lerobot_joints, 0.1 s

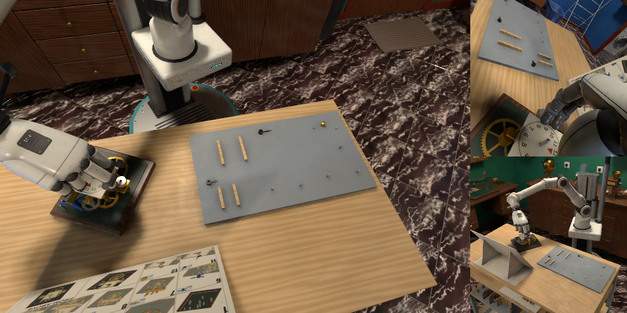R joints 57 32 77 8 96 -137, 485 -419 102, 0 1 -100, 76 65 0, 60, tips 21 27 176, 34 105 177, 9 110 178, -14 61 80, -31 60 72. Torso joints 391. Base. Camera 870 -300 661, -38 30 -87, 55 83 5
{"j1.pos": 57.1, "j2.pos": 32.4, "j3.pos": 76.5, "j4.pos": 8.4, "j5.pos": 95.8, "j6.pos": -136.5, "grip.pos": 44, "thumb_x.pos": 21.4, "thumb_y.pos": 26.5, "thumb_z.pos": 176.4, "index_x.pos": 33.7, "index_y.pos": 105.2, "index_z.pos": 177.4, "middle_x.pos": 9.0, "middle_y.pos": 110.2, "middle_z.pos": 178.2, "ring_x.pos": -14.3, "ring_y.pos": 60.7, "ring_z.pos": 79.6, "little_x.pos": -31.1, "little_y.pos": 59.6, "little_z.pos": 72.0, "t1.pos": 391.1, "forward.pos": 0.0, "left.pos": 0.0, "turn_left.pos": 0.0}

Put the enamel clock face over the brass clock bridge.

{"j1.pos": 57.1, "j2.pos": 32.4, "j3.pos": 76.6, "j4.pos": 8.5, "j5.pos": 95.7, "j6.pos": -136.5, "grip.pos": 45, "thumb_x.pos": 21.4, "thumb_y.pos": 24.5, "thumb_z.pos": 176.4, "index_x.pos": 33.7, "index_y.pos": 111.2, "index_z.pos": 177.4, "middle_x.pos": 9.0, "middle_y.pos": 111.2, "middle_z.pos": 177.2, "ring_x.pos": -13.3, "ring_y.pos": 58.7, "ring_z.pos": 85.6, "little_x.pos": -30.1, "little_y.pos": 56.6, "little_z.pos": 76.0, "t1.pos": 391.0, "forward.pos": 0.0, "left.pos": 0.0, "turn_left.pos": 0.0}
